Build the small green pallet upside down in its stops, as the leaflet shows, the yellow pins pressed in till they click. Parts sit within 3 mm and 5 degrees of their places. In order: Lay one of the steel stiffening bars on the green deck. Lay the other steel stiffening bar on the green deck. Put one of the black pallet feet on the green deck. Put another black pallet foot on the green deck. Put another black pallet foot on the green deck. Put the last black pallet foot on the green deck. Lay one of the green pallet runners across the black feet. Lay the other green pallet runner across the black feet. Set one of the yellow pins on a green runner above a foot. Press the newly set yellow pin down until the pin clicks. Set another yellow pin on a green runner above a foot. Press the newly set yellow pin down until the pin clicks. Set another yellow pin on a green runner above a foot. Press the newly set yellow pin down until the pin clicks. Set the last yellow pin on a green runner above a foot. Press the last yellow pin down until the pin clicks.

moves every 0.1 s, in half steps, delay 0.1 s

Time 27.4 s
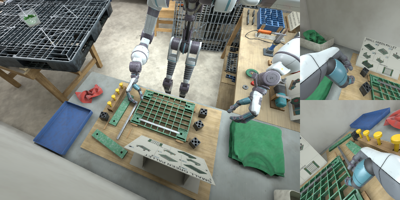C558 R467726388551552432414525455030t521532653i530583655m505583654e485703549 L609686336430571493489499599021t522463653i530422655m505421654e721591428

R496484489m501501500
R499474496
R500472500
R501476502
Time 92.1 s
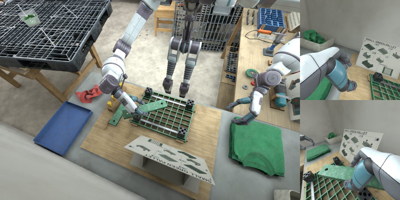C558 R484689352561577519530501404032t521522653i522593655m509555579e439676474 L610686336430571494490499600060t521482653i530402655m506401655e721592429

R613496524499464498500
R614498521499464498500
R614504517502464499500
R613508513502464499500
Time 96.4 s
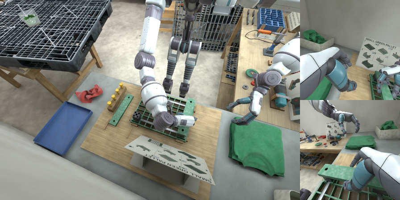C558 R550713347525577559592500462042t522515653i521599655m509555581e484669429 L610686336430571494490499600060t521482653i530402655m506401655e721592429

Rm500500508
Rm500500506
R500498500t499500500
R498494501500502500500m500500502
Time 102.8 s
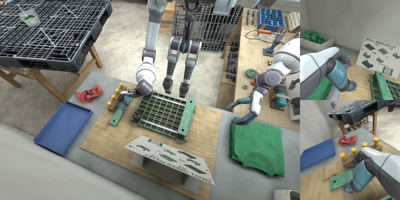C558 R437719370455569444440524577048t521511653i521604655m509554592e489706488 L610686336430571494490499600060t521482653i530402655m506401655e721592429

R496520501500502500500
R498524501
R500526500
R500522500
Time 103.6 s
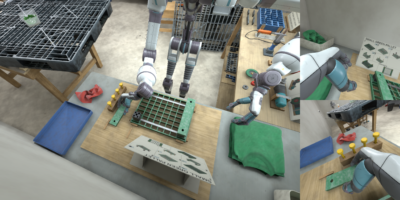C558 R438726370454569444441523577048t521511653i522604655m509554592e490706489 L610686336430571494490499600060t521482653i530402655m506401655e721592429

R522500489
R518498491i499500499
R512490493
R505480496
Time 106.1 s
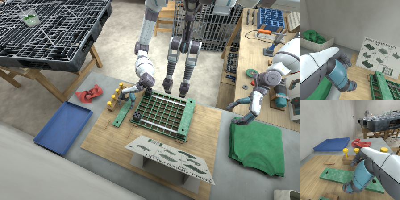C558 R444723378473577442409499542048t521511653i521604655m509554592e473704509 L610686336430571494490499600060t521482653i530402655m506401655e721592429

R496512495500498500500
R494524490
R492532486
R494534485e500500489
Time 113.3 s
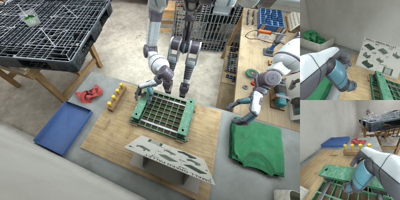C558 R477713380477577440407501538047t522512653i522603654m509554592e492709506 L610686336430571494490499600060t521482653i530402655m506401655e721592429

R500472500e492498490
R500478500
hold
R500498500m500500501
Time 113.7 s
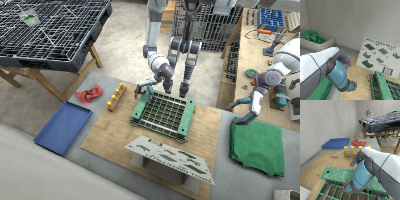C558 R477708380477577440407501538047t522512653i522603654m509555592e491709505 L610686335430571494490499600060t521482653i530402655m506401655e721592429

hold
hold
R492490501498496501500t500504500i500496500
R483480505498492501500t500507500i500493500
R462470513498488501500t500510500i500490500
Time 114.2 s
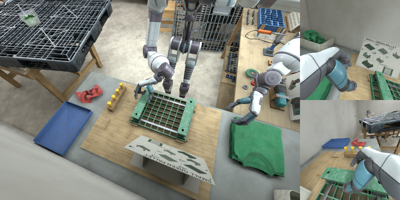C558 R477707380477576440407501537045t522513653i522603654m509554593e490709505 L610686335430571494490499600060t521482653i530402655m506401655e721592429

R442466521496484501500t499511500i500489500e436488540
R418466526494478502500t499500500i500499500e411478563
R403472532494476502500t500504499i500495499m500500498e399468581
R393478534492474501500t501500500i500498500m499500500e396458595
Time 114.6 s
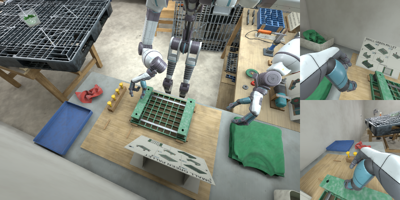C558 R463699384485575435403501523031t521522653i522593655m509554593e472704518 L610686335430571494490499600060t521482653i530402655m506401655e721592429

R390492537492474501500t500504500i500496500e398448605
R390502537492474501500t500504500m500500501e402438610
R391508535492474501500i500497500e407426608
R399520534494476500500t501508499i501492499m500500497e418422602
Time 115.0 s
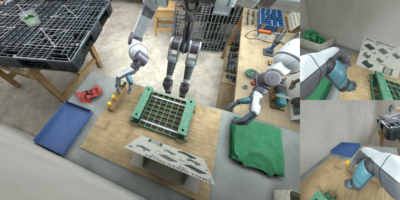C558 R440698392498571430400501504025t521526653i522589654m508554593e451692540 L610686336430571494490499600060t521482653i530402655m506401655e721592429

R410528529494478500500t500501500i500499500m500500501e434426589
R432536523494480500500t500504500i500497500m500500499e454440568
R451534517496486501500t499497501i499504501m500500502
R474522510498492501500
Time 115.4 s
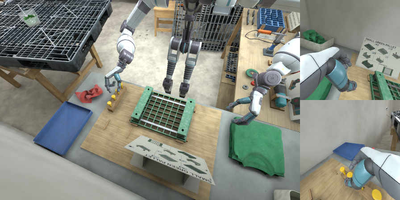C558 R424703397509568427401501488019t522530653i522585654m508554592e440679555 L610686336430571494490499600060t521482653i530402655m506401655e721592429

R491508504
Rt500499500
R502502499
hold
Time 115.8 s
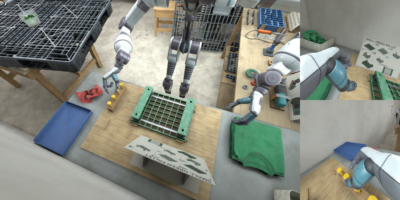C558 R422705398511568427401501486023t521528654i522588655m508554593e439678556 L610686336430571494490499600060t521482653i530402655m506401655e721592429

hold
R500506496
R502514488
R503522480
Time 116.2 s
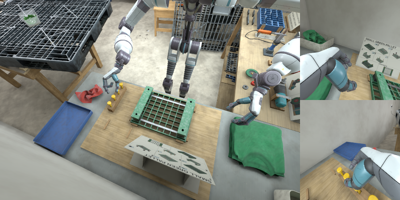C558 R422706397511568427401501486023t521528653i522588655m508554593e440679555 L610686336430571494490499600060t521482653i530402655m506401655e721592429

R503528475
R504526477
R504520483500502500500e510514483
R501510493e505506491
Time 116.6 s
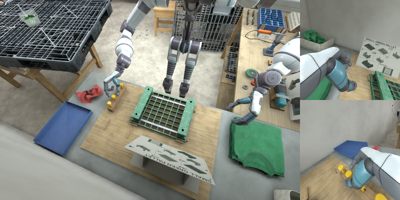C558 R422711392511568427401501486023t521528653i522588655m508554593e443683550 L610686335430571494490499600060t521482653i530402655m506401655e721592429

R501504497e501502497
R500502500
hold
hold
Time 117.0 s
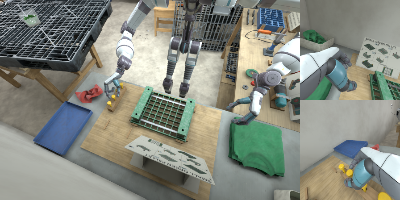C558 R423712392510568427401500487023t521528653i522588655m508554593e443683550 L610686336430571494490499600060t521482653i530402655m506401655e721592429

hold
Rt500504500i501495500
Rt500506500i501494500
Rt500506500i501494500
Rt500505500i500494500
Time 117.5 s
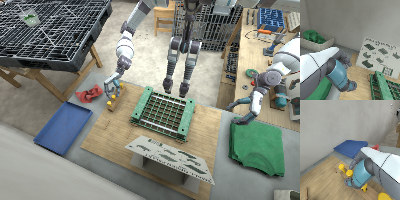C558 R423712392510568427401500487018t521531653i523585655m508554593e443683550 L610686336430571494490499600060t521482653i530402655m506401655e721592429

Rt500504500i500494500
Rt500504500i501494500
Rt500503499i501496499m500500499
Rt500508497i501492497m500500497
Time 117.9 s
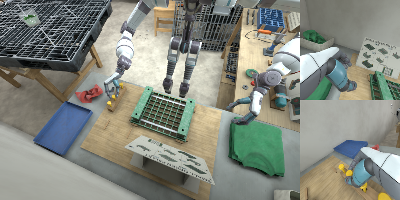C558 R422712392510568427401500487012t521535654i523580656m508554593e443683550 L610686336430571494490499600060t521482653i530402655m506401655e721592429

Rt501513496i502488496m500499496
Rm500500496
R500496500t502513497i502488497m500500496
R500490500m500500496
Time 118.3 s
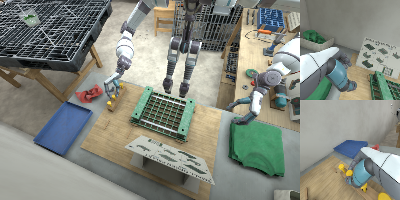C558 R422712392510568427401500487010t521536653i524579655m509554589e443683550 L610686336430571494490499600060t521482653i530402655m506401655e721592429

R500476500m500500496
R500462500m500500496
R499448498e479484496
R499440498m500500496e472480494
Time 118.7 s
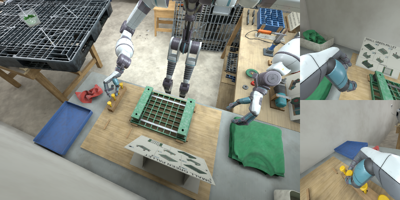C558 R423707392510568427401500487010t521536653i524579655m509554584e442682550 L610686336430571494490499600060t521482653i530402655m506401655e721592429

R506432493500498500500e471480486
R516430487500496500500e472484479
R529424471500492500500m500501498e473488464
R546432458500490500500e478498446
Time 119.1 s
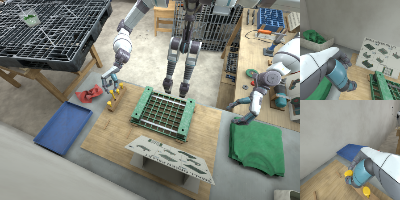C558 R424693390511567427401500486010t521536653i524579655m509554580e436678547 L610686336430571494490499600060t521482653i530402655m506401655e721592429

R560442446500488500500e490510431
R572458439500486500500e500520420
R578468430500486500500e510524412
R581480429500486500500e518528411
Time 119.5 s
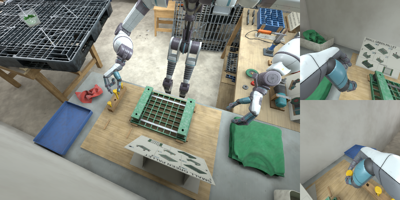C558 R439680378518568429403500476011t521536653i524579655m509555579e434682528 L610686336430571494490499600060t521482653i530402655m506401655e721592429

R583488428500486500500e525526412
R582504431500488500500e530526419
R575510435497488499500e533524431
R566524444500488500500e531522449
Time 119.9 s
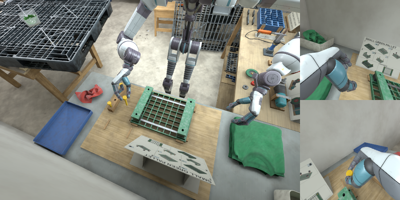C558 R456679362524568431405500468011t521536653i524579655m509555579e441687510 L610686335430571494490499600060t521482653i530402655m506401655e721592429

R550528458500490500500e525516466
R531522475e517510483
R515520490499496498500e509506496
R505508496
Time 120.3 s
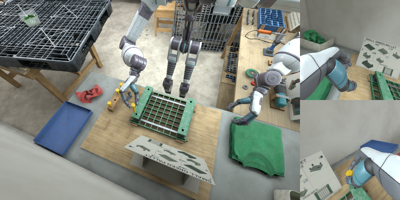C558 R465684355528568432407500462011t521536653i524579655m509555579e444689505 L610686335430571494490499600060t521482653i530402655m506401655e721592429

hold
hold
hold
R498502501501500497500
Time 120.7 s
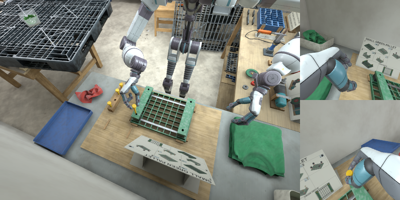C558 R466685354529568432408500461011t521536653i524579655m509555579e445690505 L610686336430571494490499600060t521482653i530402655m506401655e721592429

R498506501503500497500
R498508501505500496500t503512497m500501500
R498510501
R497512499
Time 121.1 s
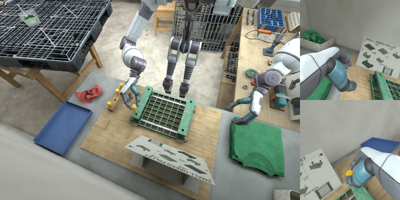C558 R466686354531568434408504461011t522536653i524579655m509556579e445690505 L610686336430571494490499600060t521482653i530402655m506401655e721592429

R500518500
R500522500
R500526500
R500530500
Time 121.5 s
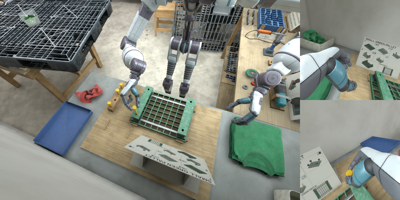C558 R466690354531568434408504461011t523536653i524579655m509556579e446690506 L610686336430571494490499600060t521482653i530402655m506401655e721592429

R500534500e504504511
R500534500e502502510
R500530500
R501520502
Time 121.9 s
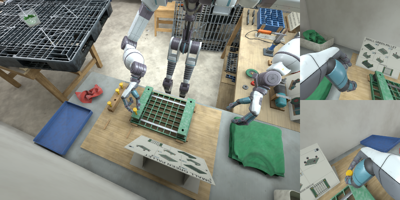C558 R466698354531568434408504461011t523536653i524579655m509556579e447692509 L610686336430571494490499600060t521482653i530402655m506401655e721592429

hold
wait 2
Rt501509498i501491498
Rt500503499i500497499
Rt500499500i500501500
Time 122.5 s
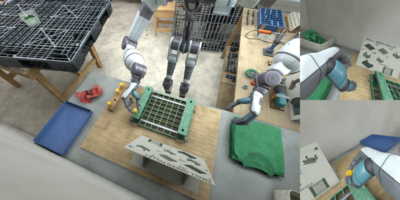C558 R466699355530568434408503461012t523535653i524579655m509556579e447692509 L610686336430571494490499600060t521482653i530402655m506401655e721592429

hold
Rt500499500i500501500
Ri500501500
Rt500497500i500503500
Rt500494500i499506500m500499504
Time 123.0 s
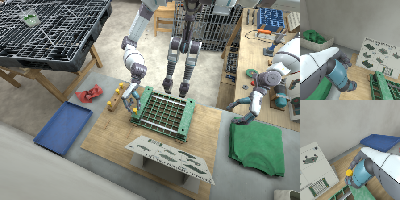C558 R466699355531568434408504461015t523534653i524581655m509556579e447692509 L610686336430571494490499600060t521482653i530402655m506401655e721592429

Rt499496500i499505500m500500507
Rm500500507
R500496500m500500507
R500482500i499500500m500498505
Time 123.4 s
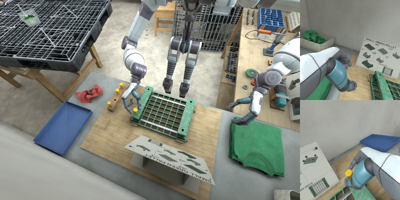C558 R466699355531568434408504461022t522529653i523587655m509555587e447692509 L610686336430571494490499600060t521482653i530402655m506401655e721592429

R502468499m500499505
R512470504m500500503
R523482510m500500503
R529496514
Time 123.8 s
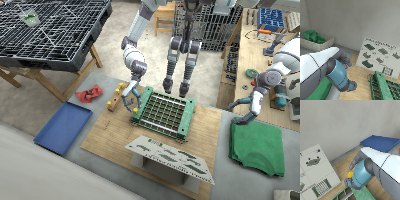C558 R467693355531568434408504461021t522529653i522587655m509554592e447692508 L610686335430571494490499600060t521482653i530402655m506401655e721592429

R530502516m500500501e509506507
R522508511
R505514502
R499522498
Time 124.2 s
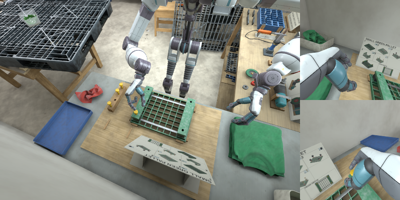C558 R472695358530568434408503461021t522529653i522587655m509554593e449693509 L610686336430571494490499600060t521482653i530402655m506401655e721592429

R499526496
R499526498
R498522501
R498512501
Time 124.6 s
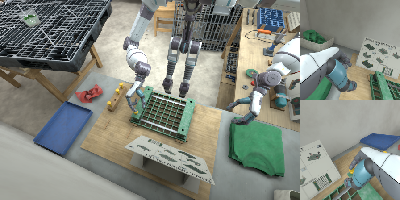C558 R472699357531568433408503461021t522529653i523586655m509554593e451694510 L610686335430571494490499600060t521482653i530402655m506401655e721592429

hold
hold
hold
R499514498
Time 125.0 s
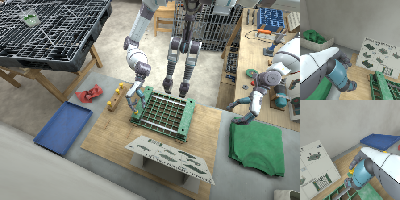C558 R472699357530568433408503461020t522529653i523586655m509554593e451694511 L610686336430571494490499600060t521482653i530402655m506401655e721592429

R499522498
R499530498i498502500e500500504
R499536498e500502504
R497536499
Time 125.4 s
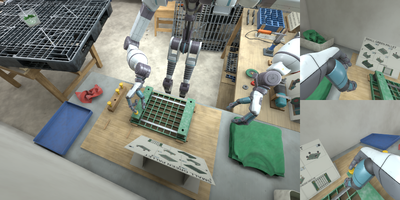C558 R472702357530568433408502461020t522529653i523585654m509554593e451694512 L610686336430571494490499600060t521482653i530402655m506401655e721592429

R499536498i497503500
R499528496
R499526498i497504500
R499522498
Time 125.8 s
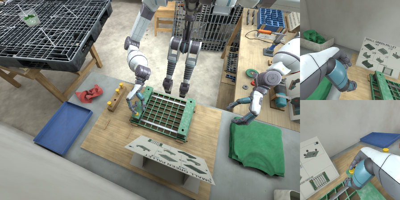C558 R471706357530568433408502461020t522529653i523584654m509554593e452695512 L610686336430571494490499600060t521482653i530402655m506401655e721592429

Ri497505501
hold
Ri497506501
hold
Ri497507501
hold
R499510498i496508502
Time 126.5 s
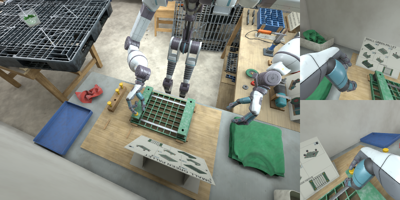C558 R471706357530567432408502461020t522529653i523584654m509554593e452695513 L610686336430571494490499600060t521482653i530402655m506401655e721592429

R495502498504500499500
R482498492
R469498487502500499500i497508501
R472508490i497504500e485488495
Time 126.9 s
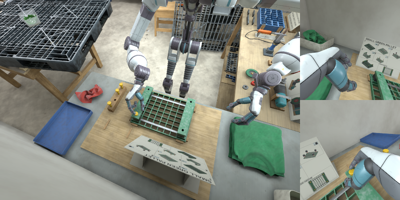C558 R469706356530568433408502461023t522529653i522590656m509554593e452695512 L610686336430571494490499600060t521482653i530402655m506401655e721592429

R483518496500500500500i500496499e492494501
R496520500i501494498e501500504
R500518500i501495499e504502505
hold
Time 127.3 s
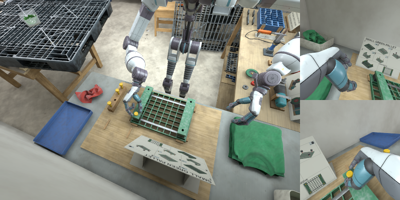C558 R466709355530568433408502461021t522529653i522587655m509554593e450694512 L610686336430571494490499600060t521482653i530402655m506401655e721592429

hold
Ri500498500
Rt500505499i501494499m500500498
Rt500510498i501489497m500499496
Rt500511498i501489497
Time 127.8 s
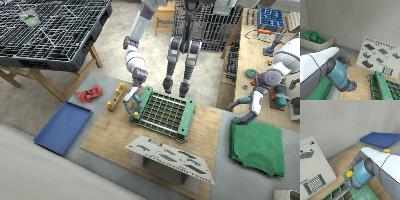C558 R466709355530568433408502461017t523531653i523583654m509554592e450694512 L610686336430571494490499600060t521482653i530402655m506401655e721592429

Ri501492498m500500496
R500500500m500500496
R501498502t499506499i501493499m500500496
R501496502t499505499i500494499m500500496
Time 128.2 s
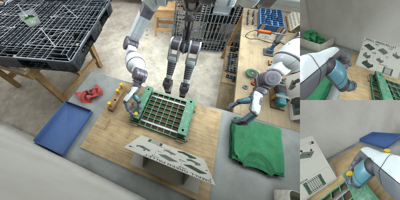C558 R466709355530568433408502461010t523536652i524579653m509554587e450694512 L610686335430571494490499600060t521482653i530402655m506401655e721592429

R500496500t499501500i500497500m500500496
R500496500t500502500i501495499m500500496
Rt501500500i500498500m500501497
Rt500502500i500498500
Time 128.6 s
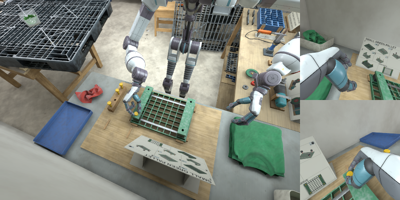C558 R466708355530568433408502461009t522537652i523578654m509554582e450694512 L610686335430571494490499600060t521482653i530402655m506401655e721592429

Ri500498500m500501500
hold
Rt500502500i501497500
Rt500501500i500499500
Rt500499500i499500500
Ri500501500
Rt500499500i500501500
Rt500498500i500502500
Rt500498500
Rt500495500i499507500
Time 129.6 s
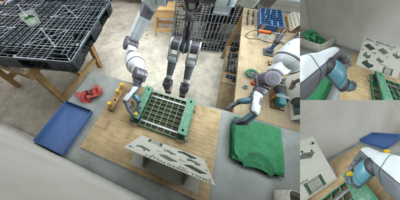C558 R466708355530568433408502461011t522536652i524579654m509555581e450694512 L610686336430571494490499600060t521482653i530402655m506401655e721592429

Rt500494501i499510500m500500503
Rt500494501i499509500m500500507
Ri499503500m500500508
Rm500500507
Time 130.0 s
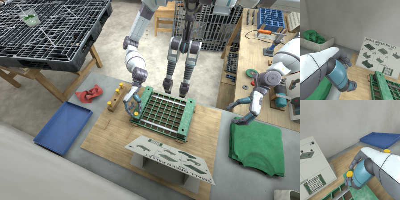C558 R466708355530568433408502461022t522529653i522589654m509555587e450694512 L610686335430571494490499600060t521482653i530402655m506401655e721592429

Rt500498500m500500505
R500496500
R499488503
R492476512500502500500
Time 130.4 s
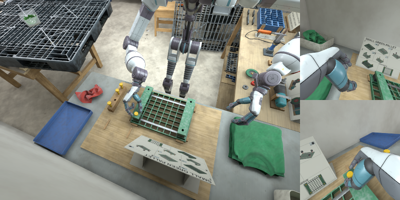C558 R466708355530568433408502461023t522528653i522588654m509555592e450694512 L610686336430571494490499600060t521482653i530402655m506401655e721592429

R483466526500504500500
R470460544500508500500e475484536
R457462565500510500500e468478556
R446468580498510501500e467474574
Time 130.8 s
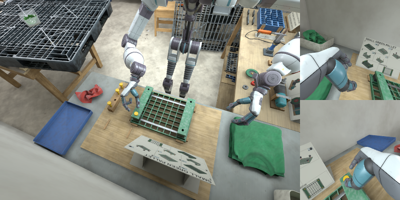C558 R460699364526568431406502466024t522528653i522588654m509555592e445690519 L610686335430571494490499600060t521482653i530402655m506401655e721592429

R441482588500510500500e468472588
R439490591500510500500e472466593
R439494591500512500500e477460598
R440502593501512502500e481458598
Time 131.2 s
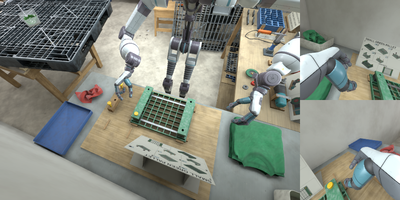C558 R447696383520568429404501474024t522528653i522588654m509555592e439683539 L610686335430571494490499600060t521482653i530402655m506401655e721592429

R438508594501512502500e486456600
R439520591500512500500e492456598
R441524584498512501500e500458592
R450534574500510500500
